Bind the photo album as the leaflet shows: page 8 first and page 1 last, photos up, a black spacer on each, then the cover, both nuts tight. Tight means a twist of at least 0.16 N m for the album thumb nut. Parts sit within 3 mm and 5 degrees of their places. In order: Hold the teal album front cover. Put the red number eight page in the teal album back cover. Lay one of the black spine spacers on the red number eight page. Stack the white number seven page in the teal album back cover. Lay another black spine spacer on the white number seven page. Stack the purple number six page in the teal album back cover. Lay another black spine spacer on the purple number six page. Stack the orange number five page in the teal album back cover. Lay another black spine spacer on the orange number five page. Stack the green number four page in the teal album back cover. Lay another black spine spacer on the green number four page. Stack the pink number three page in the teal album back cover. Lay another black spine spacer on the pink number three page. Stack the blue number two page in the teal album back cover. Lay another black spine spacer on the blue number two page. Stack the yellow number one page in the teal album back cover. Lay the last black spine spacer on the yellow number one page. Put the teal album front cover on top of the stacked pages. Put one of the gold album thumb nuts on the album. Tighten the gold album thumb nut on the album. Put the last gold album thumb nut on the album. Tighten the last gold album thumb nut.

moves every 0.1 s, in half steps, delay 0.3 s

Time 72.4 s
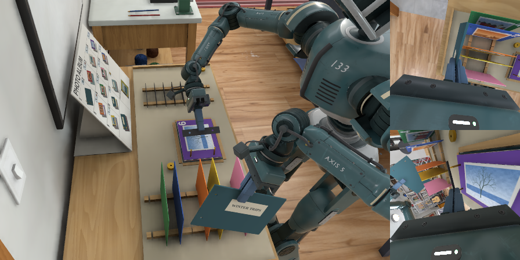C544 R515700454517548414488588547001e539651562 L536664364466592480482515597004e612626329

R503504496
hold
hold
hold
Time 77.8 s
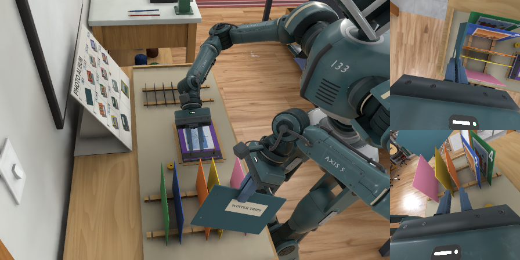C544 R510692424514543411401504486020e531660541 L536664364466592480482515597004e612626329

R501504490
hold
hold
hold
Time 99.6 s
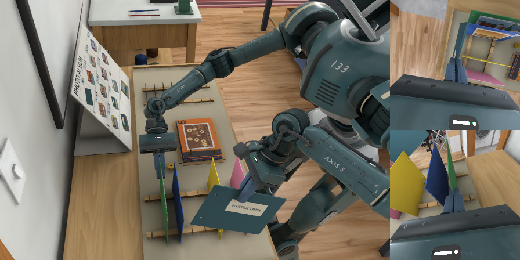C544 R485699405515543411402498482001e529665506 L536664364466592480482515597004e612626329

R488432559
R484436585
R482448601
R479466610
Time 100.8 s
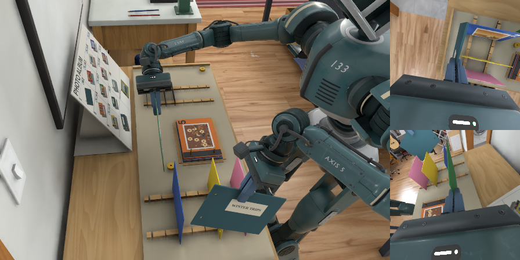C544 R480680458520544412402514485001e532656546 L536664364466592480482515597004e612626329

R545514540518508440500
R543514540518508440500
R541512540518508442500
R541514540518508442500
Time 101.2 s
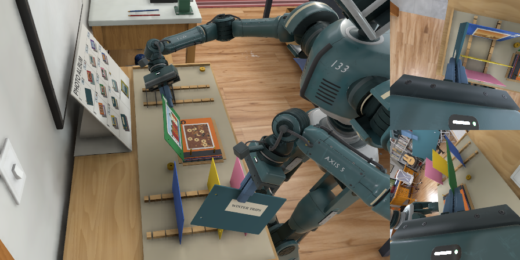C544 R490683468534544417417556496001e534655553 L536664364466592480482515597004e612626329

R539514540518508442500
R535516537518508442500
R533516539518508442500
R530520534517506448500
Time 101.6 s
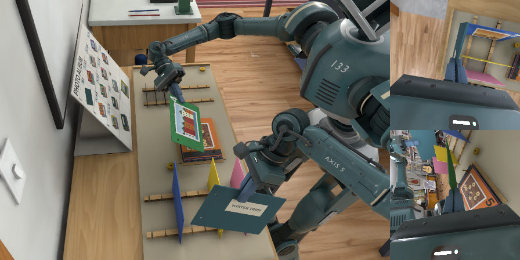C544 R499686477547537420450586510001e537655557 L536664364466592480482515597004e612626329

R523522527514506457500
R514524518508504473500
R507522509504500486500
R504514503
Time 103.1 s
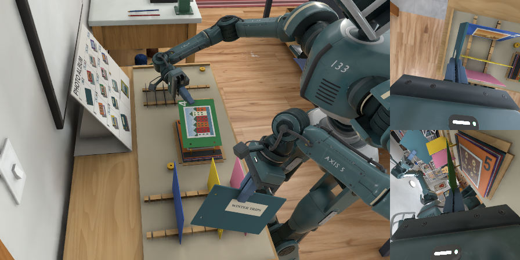C544 R506694484556524421494597525001e539659558 L536664364466592480482515597004e612626329

R501514496
R500514500
R500510500
R500504500
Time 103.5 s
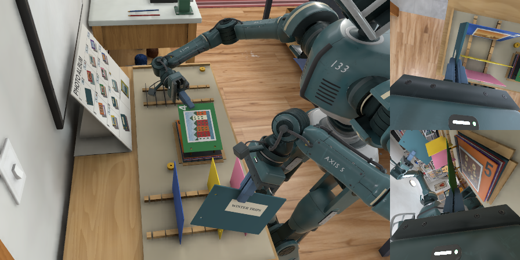C544 R506697481557523421494597525001e539661556 L536664364466592480482515597004e612626329

hold
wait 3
R500506500
R500514502498500500500
R500520502
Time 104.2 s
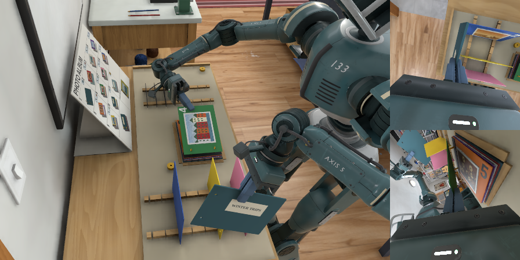C544 R506698481557523421494597525001e539661555 L536664364466592480482515597004e612626329

R500518500498500500500
R500512500
R500504500500500500540
R500500500500500500540
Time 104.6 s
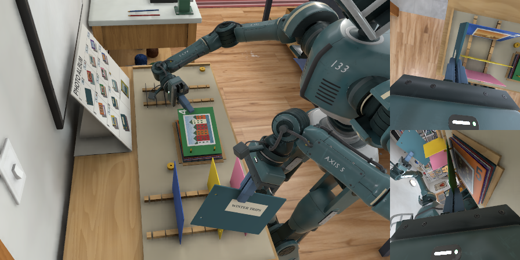C544 R506702481557522421494597523001e538663554 L536664364466592480482515597004e612626329

R500500500500500500540
R500500500500500500540
R500500500500500500535
hold
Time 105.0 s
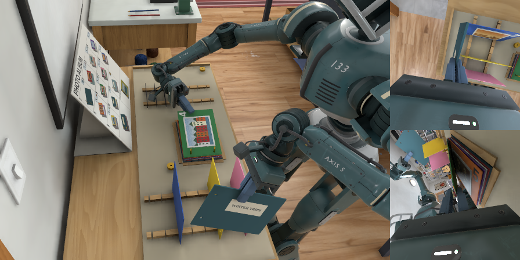C544 R506702481557522421494597523021e538664553 L536664364466592480482515597004e612626329

hold
hold
R500500502
R498496512
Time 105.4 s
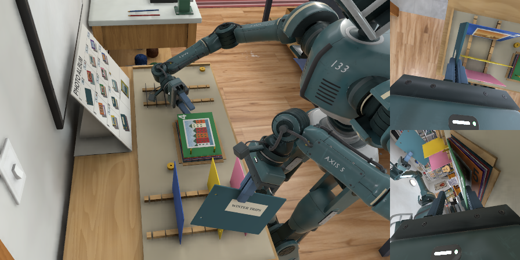C544 R506702481557522421494597523057e538664553 L536664364466592480482515597004e612626329

R494492525500500500461
R493480537e500482516
R492468543500498502500
R492462541503492510500
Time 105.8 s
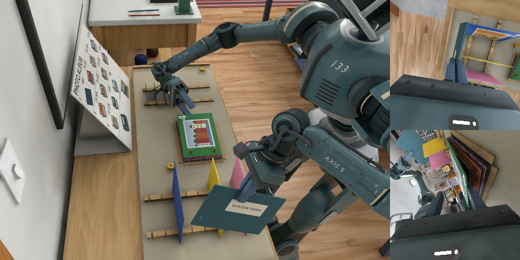C544 R506701484557522421494597523050e539663554 L536664364466592480482515597004e612626329

R491462537507486519500
R489478539510478530500
R488500541513470538500
R486512541516466545500
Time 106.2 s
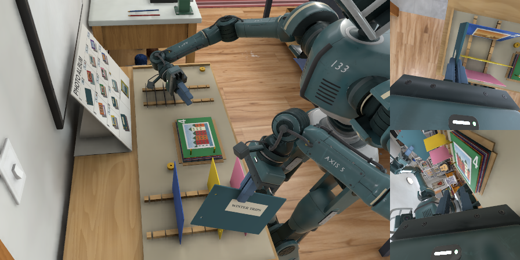C544 R504694493559529425486596525017e539657558 L536664364466592480482515597004e612626329

R482516542518464547500
R482516542516462547500
R480516542516462549500
R480516544516464549500
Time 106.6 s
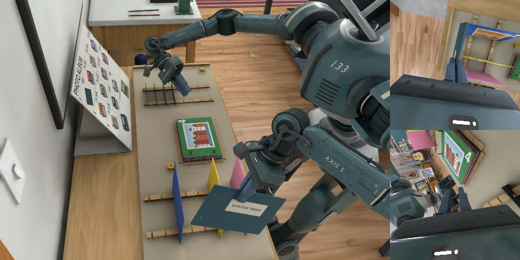C544 R501695502562556445450582528017e536650558 L536664364466592480482515597004e612626329

R478514543518464549500
R476514541518464549500
R474512541516464547500
R476512541516464547500
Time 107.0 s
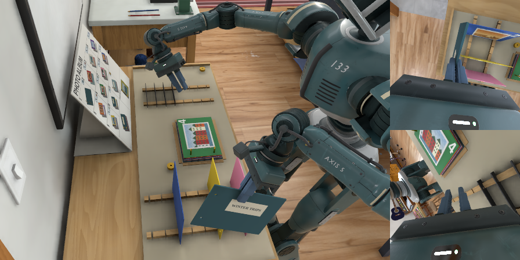C544 R497699512548583470417554517017e537645561 L536664364466592480482515597004e612626329

R474512539516464547500
R475514535514468542500
R478518529511472538500
R487528520507482525500
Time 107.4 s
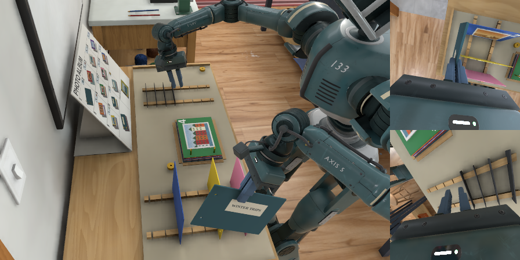C544 R491701521520598491402519496017e541642567 L536664364466592480482515597004e612626329

R494532511504492513500
R497520504
R500508500
R500502500500500500500
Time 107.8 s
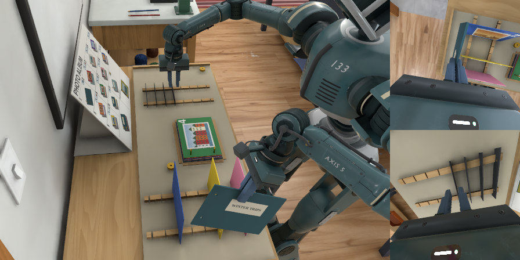C544 R488707526500600499402500482017e546642571 L536664364466592480482515597004e612626329

R500500500
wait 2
R500510500
R500522500
R500528500
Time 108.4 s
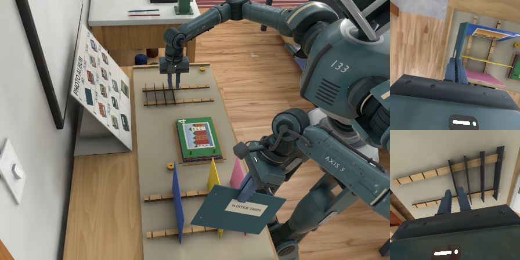C544 R488708526500600500402500482017e546643571 L536664364466592480482515597004e612626329

R500528502
R500520502
hold
hold
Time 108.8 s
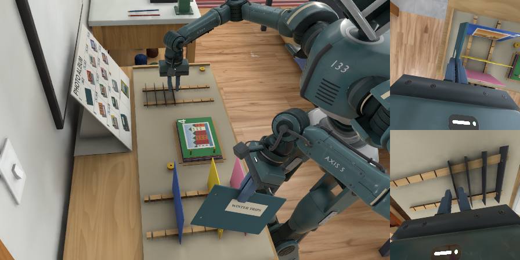C544 R488713526500600500402500482017e545644571 L536664364466592480482515597004e612626329

R500500500500498500482
hold
hold
hold
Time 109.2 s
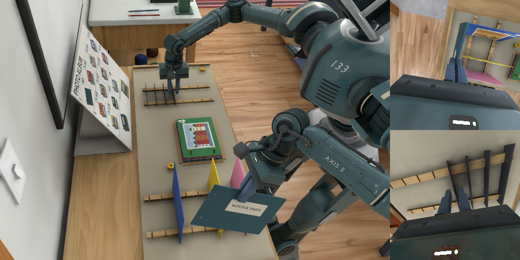C544 R488714526500600500402500482017e545645571 L536664364466592480482515597004e612626329

hold
hold
R502480498e501486504
R503460496500502498500
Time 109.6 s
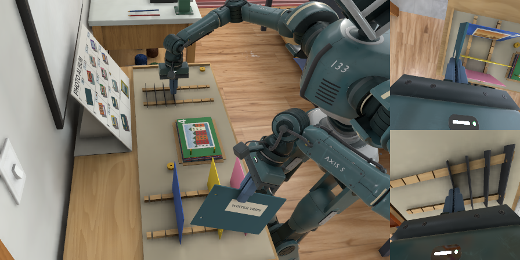C544 R487714526500600500402500481001e545645571 L536664364466592480482515597004e612626329

R506450487497510494500
R510450469491518489500
R519466448485530480500
R528482431480540471500
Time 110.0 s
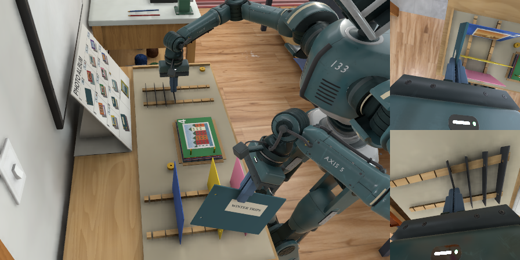C544 R488709525501600499401501483001e545642571 L536664364466592480482515597004e612626329

R531494419478544467500
R531496418476546466500
R533496420476548466500
R533494418476548466500
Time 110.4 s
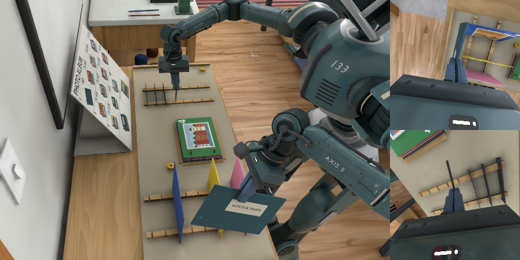C544 R493702512516597485402517507001e541643566 L536664364466592480482515597004e612626329

R531494417476546466500
R531494417476546466500e502514498
R533496418476548466500
R533496420476548466500
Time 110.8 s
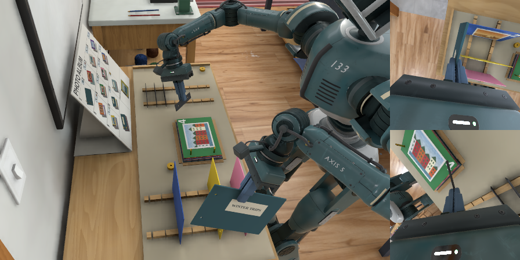C544 R500701494530586459418545535001e540648564 L536664364466592480482515597004e612626329

R531494419476548466500
R531494419476548468500
R531494419478546469500
R531496423478544471500
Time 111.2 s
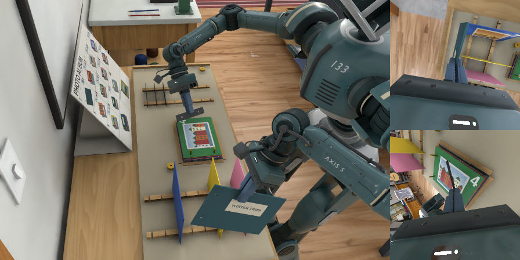C544 R507700476531568434449570549001e542652564 L536664364466592480482515597004e612626329

R525504433483532477500
R518514442488522486500
R512518455495512495500
R508518471
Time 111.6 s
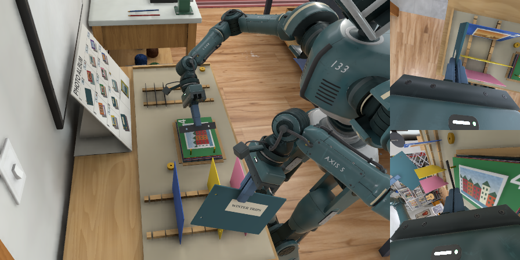C544 R513699458519550416484586548001e544658564 L536664364466592480482515597004e612626329

R504510484500500500500
R501506496
hold
hold
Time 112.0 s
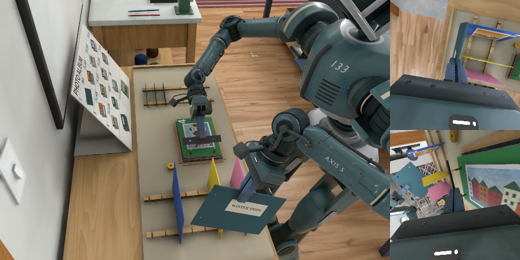C544 R516703450515546413491589546001e542661561 L536664364466592480482515597004e612626329

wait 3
R501500492
R504502482
R505506478
R504508482500500502500
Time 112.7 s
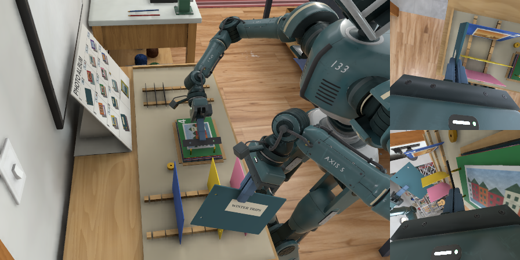C544 R516703449515546413491589546001e542661560 L536664364466592480482515597004e612626329

R501512490
R501514496
R500514500
R502514500
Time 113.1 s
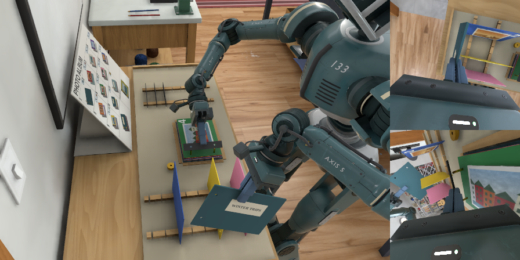C544 R516705445515546413491589545001e541663558 L536664364466592480482515597004e612626329

R502510500
R500504500
hold
hold
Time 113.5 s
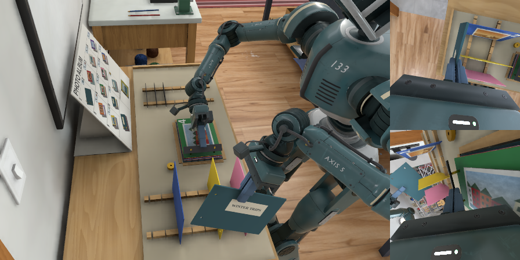C544 R517708445515546413491589545001e541664557 L536664364466592480482515597004e612626329

R500500500
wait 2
R500504500502500500500
R500508500504500501500
R500508500
R500508500502500500510
R500508500502500500508
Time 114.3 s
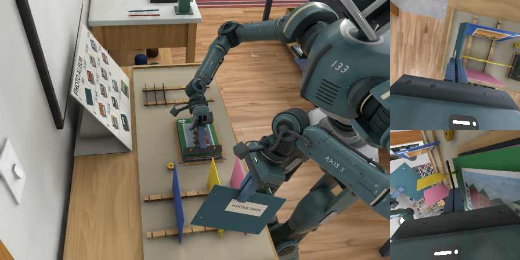C544 R517709445515547413491588546001e541664557 L536664364466592480482515597004e612626329

hold
hold
hold
R499492508
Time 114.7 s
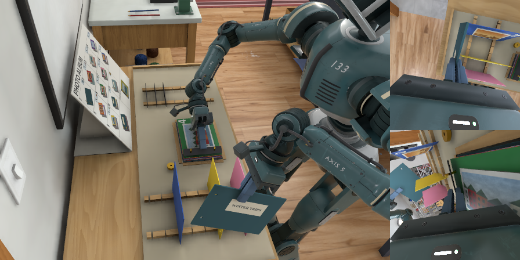C544 R516710445515548414490588547007e541664557 L536664364466592480482515597004e612626329

R498484518500498500512
R497466522499498504500
R499454520499496510500
R509454509495488522500
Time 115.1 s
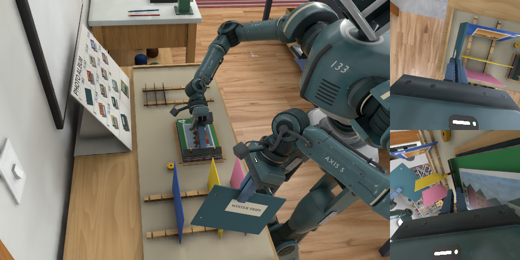C544 R516708447515548414490587547010e541663558 L536664364466592480482515597004e612626329

R517462494491482533500
R523474483490478543500
R528486476489474551500e497502494
R530490472489472553500e495506489
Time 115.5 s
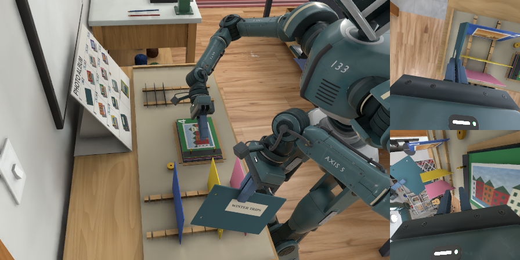C544 R518699449514548413472586543020e542659562 L536664364466592480482515597004e612626329

R530490472489472553500e495508489
R530490472486472555500e496510487
R530492472487472553500
R530492472489472553500
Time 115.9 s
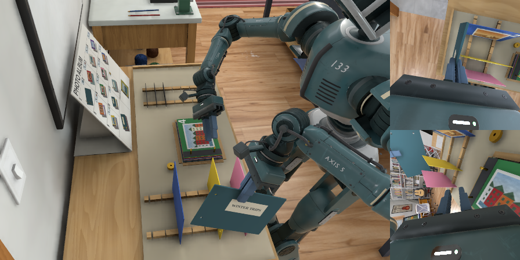C544 R524696443513546412433569527020e541660560 L536664364466592480482515597004e612626329

R530490472488472555500
R530490472489472553500
R530490472489472551500
R527496467490476545500
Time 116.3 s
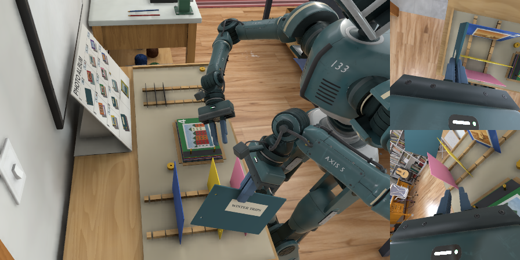C544 R531694436514544411407536504020e540662557 L536664364466592480482515597004e612626329

R523502463491482535500
R518510460495490522500
R511514465499496508500
R505508478
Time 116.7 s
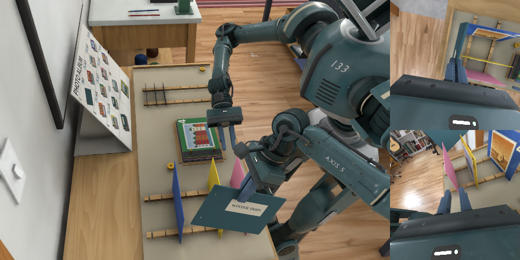C544 R537693429515543411401502484020e538665551 L536664364466592480482515597004e612626329

R501504492500500500500
hold
hold
hold
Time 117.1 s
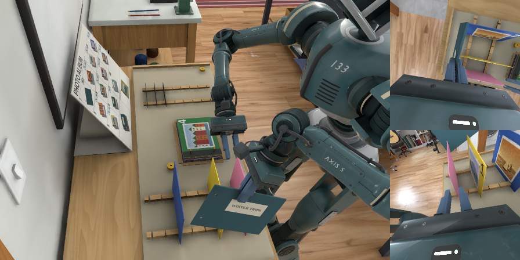C544 R538695424515543411402498482020e537667547 L536664364466592480482515597004e612626329

R502504486
R506510471500500502500
R508514459
R508516459
R506514471e494508469
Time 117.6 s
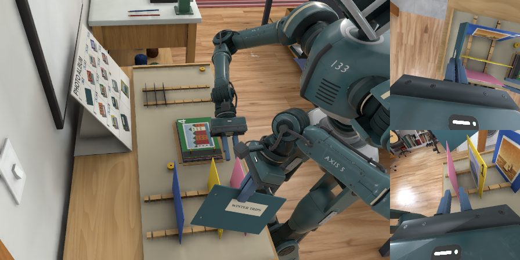C544 R539696421515543411402498482020e536668544 L536664364466592480482515597004e612626329

R502508484
hold
hold
R500500500500500500480
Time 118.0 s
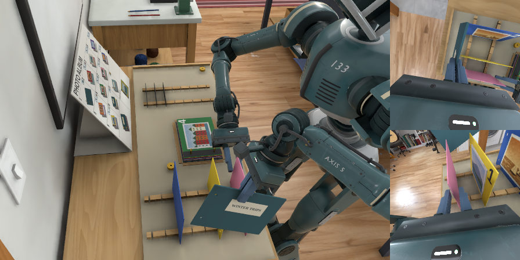C544 R540699414515543411402497483020e535671537 L536664364466592480482515597004e612626329

hold
hold
hold
hold
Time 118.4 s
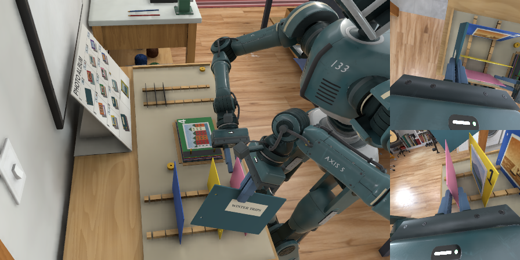C544 R540699414515543411402497483007e535671537 L536664364466592480482515597004e612626329

hold
R502484502
R499464510
R495444534
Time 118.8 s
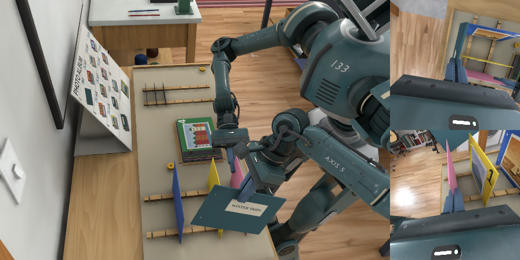C544 R540699414515543411402497483001e535671537 L536664364466592480482515597004e612626329

R490434559
R483438582500500500500
R478450600
R479466612
